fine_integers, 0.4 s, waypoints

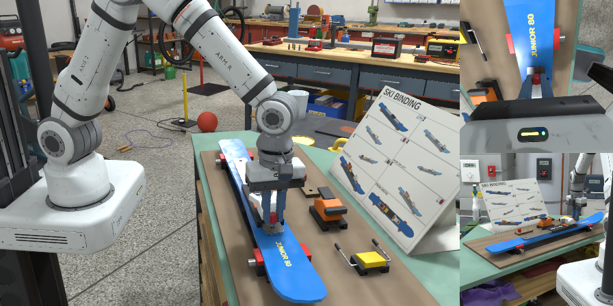R 544 -119 970, 1 0 -100, -96 -28 0, 17. Camera 528 -809 1411, -10 91 -40, 99 11 0
54414,-11887,97040,-25078,18893,-89,1664

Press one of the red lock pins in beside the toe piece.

54465,-11912,95561,-25067,18892,-99,0
